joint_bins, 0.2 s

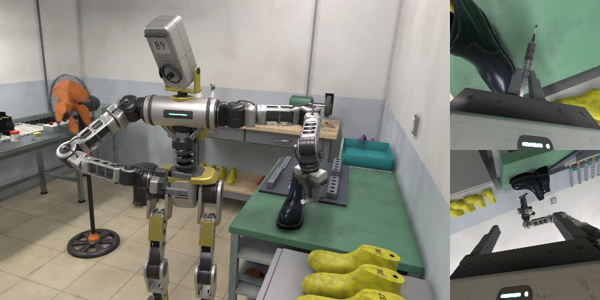R joints 46 41 -82 116 -43 22 -81, 290 76 147, -12 99 -10, -99 -11 10, 110. L joints 78 100 -89 110 -101 93 143, 260 532 122, -19 20 -96, 73 68 0, 16. Torso joints 473. Base. Camera 1428 347 624, -95 -11 -28, -13 99 4

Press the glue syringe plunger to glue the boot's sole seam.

129 128 128 128 128 128 129 255 130 149 123 139 127 125 125 22 127 140 128 122
